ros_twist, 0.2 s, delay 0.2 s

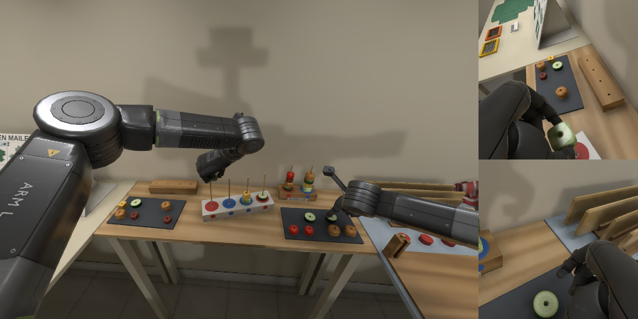R 572 -247 59, 25 23 -94, 66 -75 0, 38, tips 15 11 124, 15 83 125, 6 44 74, -10 40 66, -22 39 59. L 544 177 183, 34 8 -94, 21 -98 0, 15, tips 15 -26 124, 15 -67 125, 7 -44 65, -10 -41 58, -22 -41 52. Base. Camera 90 13 546, 83 14 -54, 16 -99 0

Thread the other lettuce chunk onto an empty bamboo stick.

right_twist: {linear: {x: 0.001, y: -0.002, z: -0.001}, angular: {x: 0.00, y: 0.00, z: 0.00}}
right_gripper: {position: 0.037}
right_thumb: {thumb_x: 0.000, thumb_y: 0.000, thumb_z: 0.000}
right_index: {index_x: 0.000, index_y: 0.000, index_z: 0.000}
right_middle: {middle_x: 0.000, middle_y: 0.000, middle_z: 0.000}
right_ring: {ring_x: 0.000, ring_y: 0.000, ring_z: 0.000}
right_little: {little_x: 0.000, little_y: 0.000, little_z: 0.000}
left_twist: {linear: {x: -0.006, y: -0.052, z: -0.010}, angular: {x: 0.00, y: 0.00, z: 0.00}}
left_gripper: {position: 0.000}
left_thumb: {thumb_x: 0.000, thumb_y: 0.000, thumb_z: 0.000}
left_index: {index_x: 0.000, index_y: 0.000, index_z: 0.000}
left_middle: {middle_x: 0.000, middle_y: 0.000, middle_z: 0.000}
left_ring: {ring_x: 0.000, ring_y: 0.000, ring_z: 0.000}
left_little: {little_x: 0.000, little_y: 0.000, little_z: 0.000}
cmd_vel: {linear: {x: 0.000, y: 0.000}, angular: {z: 0.00}}
